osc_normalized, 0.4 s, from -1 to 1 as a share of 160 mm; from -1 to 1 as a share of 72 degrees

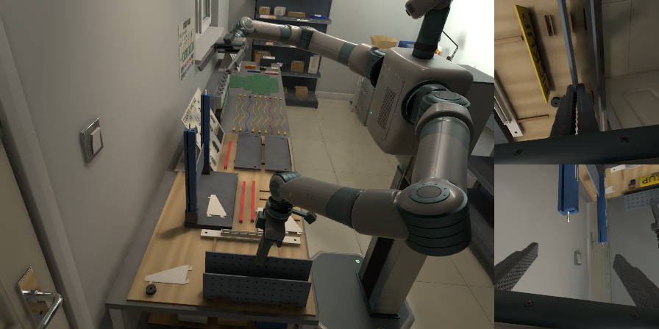R 713 -221 501, 38 80 -47, -87 48 13, 126. L 515 394 143, 17 3 -98, 2 100 3, 4. Base. Camera 587 1045 861, -2 -85 -53, -100 -2 7

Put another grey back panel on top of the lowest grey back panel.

[0.000, 0.000, 0.000, 0.000, 0.000, 0.000, -0.97, 0.031, -0.097, 0.096, -0.001, 0.001, -0.035, 0.99, 0.000, 0.000, 0.000]
